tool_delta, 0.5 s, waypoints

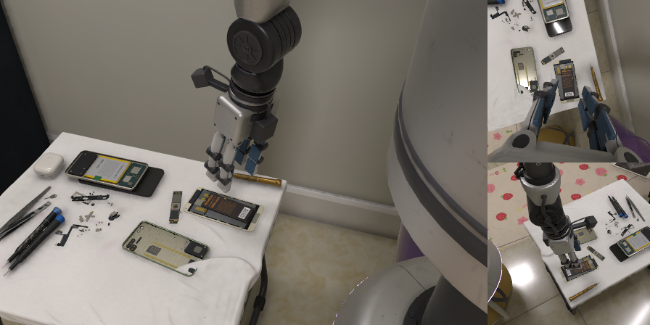R -19 553 593, -17 98 12, 71 4 70, 50. Camera 983, 0 68 74, 100 0 0

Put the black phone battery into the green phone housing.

R491501551505508461500
